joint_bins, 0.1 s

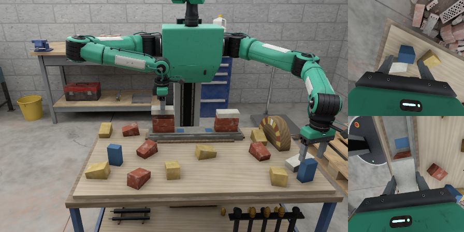R joints 99 46 -106 134 88 -79 -3, 403 -161 166, 0 0 -100, 100 0 0, 52. L joints 84 38 -90 58 -92 85 33, 751 379 125, -1 0 -100, 24 -97 -1, 70. Torso joints 645. Base. Camera 1513 -155 661, -90 4 -43, 4 100 0

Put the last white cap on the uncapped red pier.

127 128 128 128 127 128 129 96 127 128 128 129 128 126 129 161 128 128 128 128
